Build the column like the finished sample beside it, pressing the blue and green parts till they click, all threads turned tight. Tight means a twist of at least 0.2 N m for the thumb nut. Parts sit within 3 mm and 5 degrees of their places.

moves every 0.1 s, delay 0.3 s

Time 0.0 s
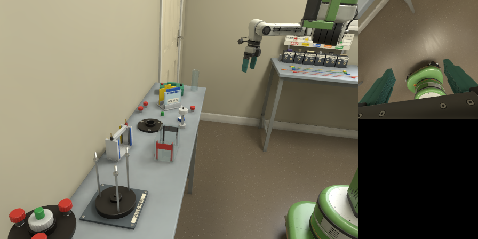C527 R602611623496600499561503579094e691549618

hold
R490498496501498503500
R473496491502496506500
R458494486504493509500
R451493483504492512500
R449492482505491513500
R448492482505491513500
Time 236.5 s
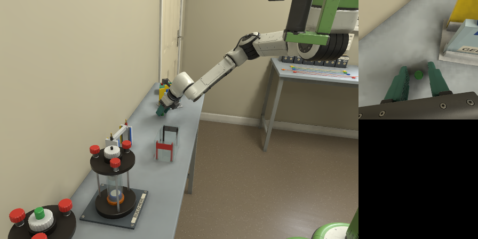C527 R484652558458584534563500578038e582561547

hold
hold
hold
hold
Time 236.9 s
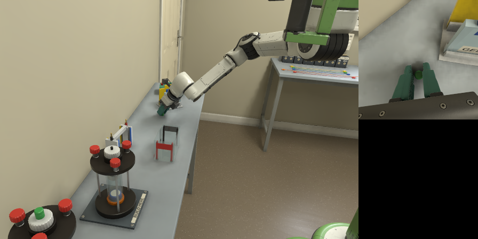C527 R484652558458584534563500578015e582561547

hold
R504491495
R506482487
R502480477500498500500
R496483467500497500500
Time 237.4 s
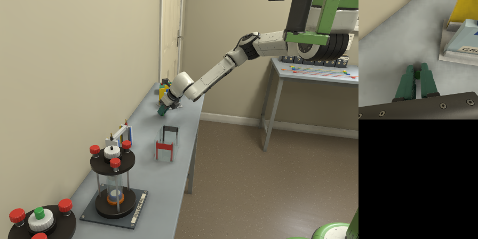C527 R484651557458584534563500578015e583560548

R493484457500496500500
R492482452500495500500
R491481450500495500500
R490481450499495499500
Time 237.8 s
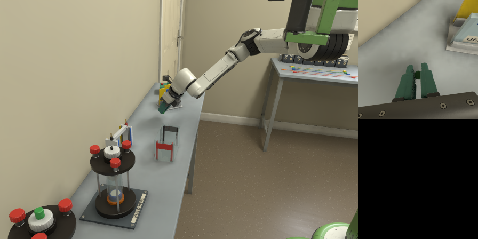C527 R484644544456584533560500580015e583556549

R491481450499495499500
R491481449500495500500
R491481449500495500500e474491491
R491481450500496500500
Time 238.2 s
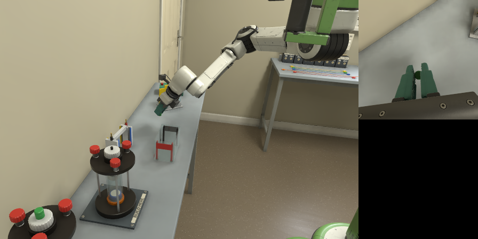C527 R482636523455584529554500584015e575553547

R491481450500496499500
R491481449500495499500
R491481450499495500500
R491480450499495500500
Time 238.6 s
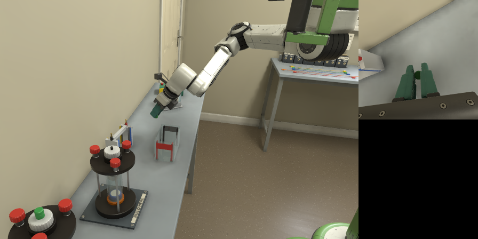C527 R479628501453584526549500587015e564550542

R492481450500495500500
R491481449500495500500
R491481449500495500500
R491481450500495500500e469491473
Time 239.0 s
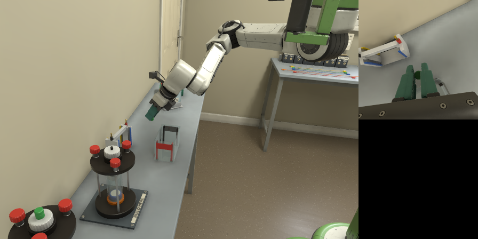C527 R476620480452585522542500591015e552548534

R491481450500495500500e471489473
R491480450500495501500
R492481449500495500500
R491480450500495500500
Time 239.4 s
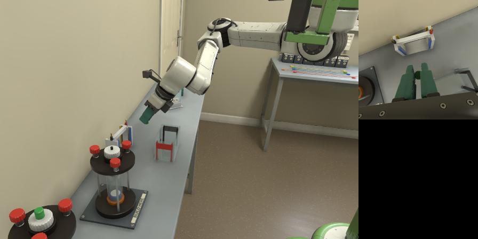C527 R473612459450585519535500594015e540544522

R491480450500495500500
R491480450500496501500
R491481450500496501500e478489461
R491481450500495501500
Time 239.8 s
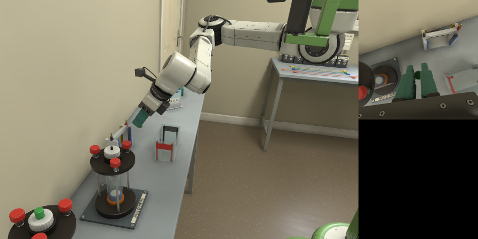C527 R470603437449584515528500596015e530541508

R492481450500495500500
R492482452500495500500
R491487459500496500500
R491494468499496501500
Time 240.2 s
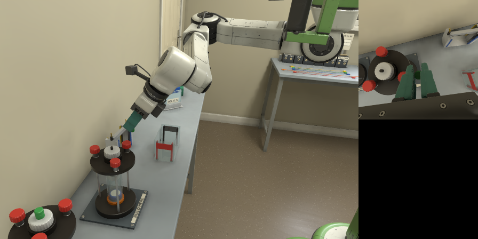C527 R467596416447584512522500598015e522537491

R490506481499497501500
R490513492500498501500
R493511498500499500500
hold
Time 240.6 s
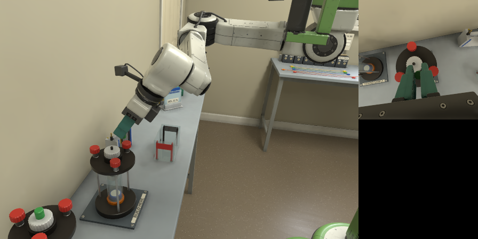C527 R464593402446584509517500599015e519537479

R500500500
hold
hold
R496501501
R491503502e498499497
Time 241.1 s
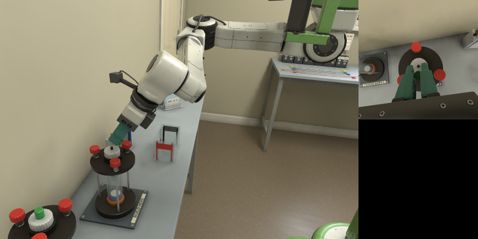C527 R462596401446584509516500599015e519539478

R488504502e498499496
R489503502
R493502501
hold
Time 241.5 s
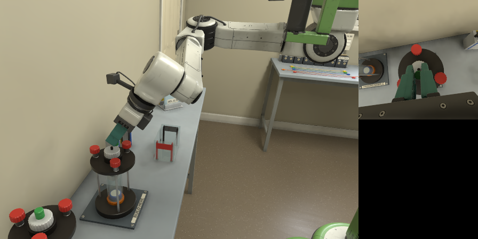C527 R459597402446584509516500599015e519539477

hold
hold
R500501500
R500503500
R501505500
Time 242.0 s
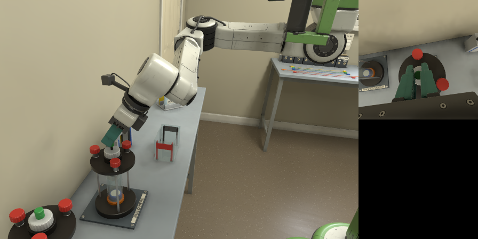C527 R457598402446584509516500599015e519539477

R501505500
R501505500
R500507500
R500509500
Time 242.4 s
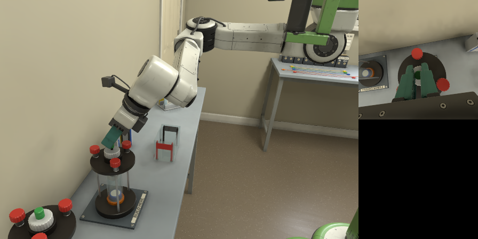C527 R457599402446584509516500599015e519540477

R500511500
R499508500
R499509500
R499511500
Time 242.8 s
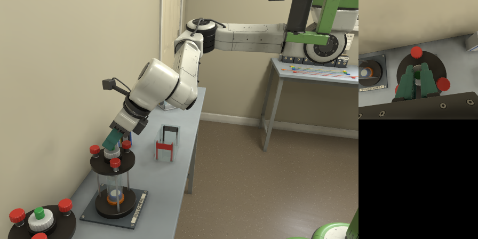C527 R457601402446584509516500599015e519541476

R499513500
R499500500
R499500500500500499500
hold
hold
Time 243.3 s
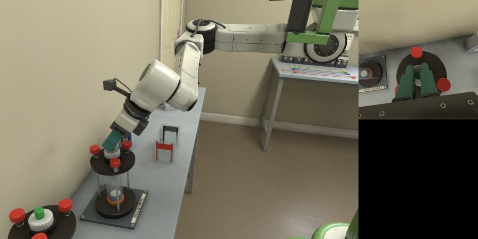C527 R457601402446583509516500599015e519541476

hold
hold
R500500500
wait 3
R500500500500500500511
hold
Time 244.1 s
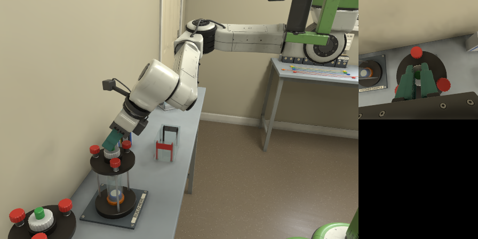C527 R457601402446584509516500599015e519541476

hold
hold
hold
hold
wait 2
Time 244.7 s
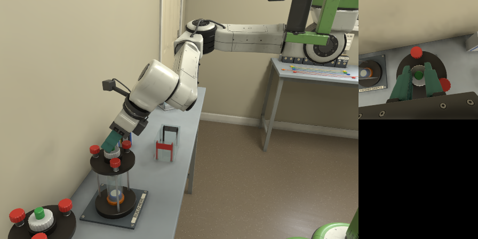C527 R457601402446584509516500599026e519541476

R501490500500500500514
R504482499
R512482498
R522489496
R533490493
R541488492
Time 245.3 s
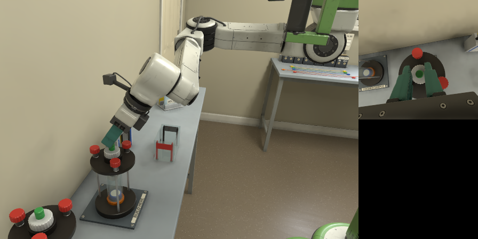C527 R459597402446584509516500599029e519539477

R543486492
R541485492e500487499
R535486493
R527488495
